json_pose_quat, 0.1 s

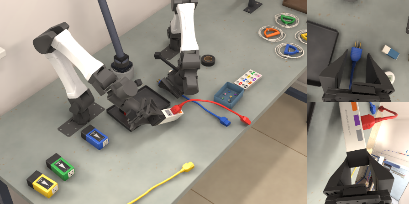R 345 -185 103, 69 35 -63, 47 45 76, 48. L 188 56 25, -49 2 -87, 0 100 2, 54. Camera 1185 -1160 1387, -48 55 -68, 76 65 -2
{"right": {"position": [0.345, -0.185, 0.103], "rotation": [0.258, 0.396, 0.812, 0.342], "gripper": 0.048}, "left": {"position": [0.188, 0.056, 0.025], "rotation": [0.255, 0.002, -0.967, -0.011], "gripper": 0.054}}

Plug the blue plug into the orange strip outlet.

{"right": {"rotation": [0.258, 0.397, 0.812, 0.341], "gripper": 0.038}, "left": {"position": [0.185, 0.055, 0.020], "rotation": [0.252, 0.001, -0.968, -0.008], "gripper": 0.052}}
